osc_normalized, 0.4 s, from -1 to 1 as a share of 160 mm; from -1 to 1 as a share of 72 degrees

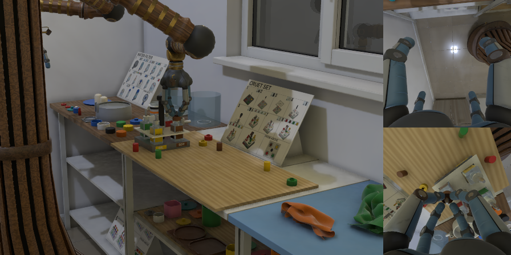R 550 -8 161, 1 0 -100, -15 99 -1, 24, tips 0 -21 178, 22 1 179, 0 22 179, -22 0 179. L 111 655 309, 0 0 -100, 66 -75 0, 195, tips 0 110 179, 110 0 179, 0 -110 179, -110 0 179. Base. Camera -548 -2062 698, 48 84 -25, 87 -49 0

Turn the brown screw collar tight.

[-0.003, -0.002, -0.046, 0.000, 0.005, -0.058, 0.75, 0.000, 0.001, 0.007, 0.000, -0.007, 0.000, 0.000, 0.000, 0.000, 0.000, 0.000, 0.000, 0.000, 0.000, 0.000, 0.000, 0.000, 0.000, -1.00, 0.000, 0.000, 0.000, 0.000, 0.000, 0.000, 0.000, 0.000, 0.000, 0.000, 0.000, 0.000, 0.000, 0.000, 0.000]
